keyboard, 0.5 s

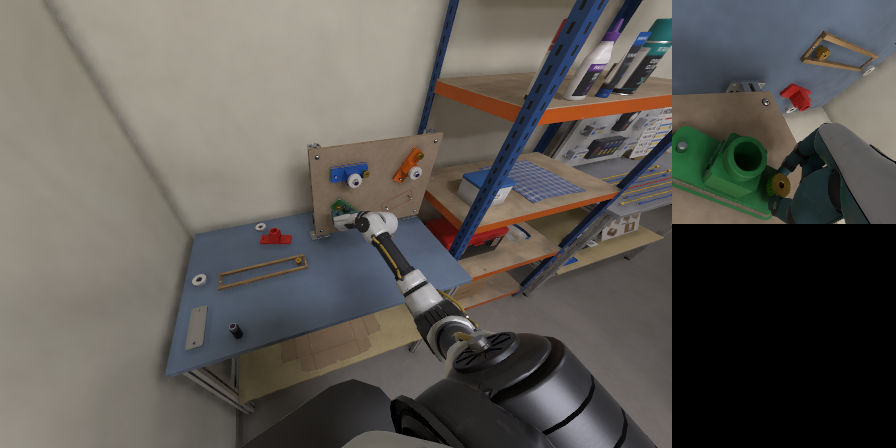R 12 531 667, -30 0 95, -76 60 -24, 8, tips 13 30 124, 16 62 125, 7 45 63, -10 43 56, -22 42 51. Base. Head -30 42. Camera 1544, 0 67 74, 100 0 0

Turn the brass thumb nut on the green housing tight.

> r1 s1 j1 x8 thumb 2 1 -1
